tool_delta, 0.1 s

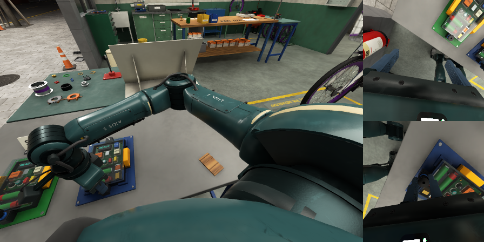R -247 421 154, 1 100 0, -89 1 45, 25. L -568 242 -16, 0 100 0, 80 0 60, 110. Base. Head -37 44. Camera 479, 0 69 72, 100 0 0

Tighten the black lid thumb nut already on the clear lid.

R500501501500500551476 L500500500 B500500500
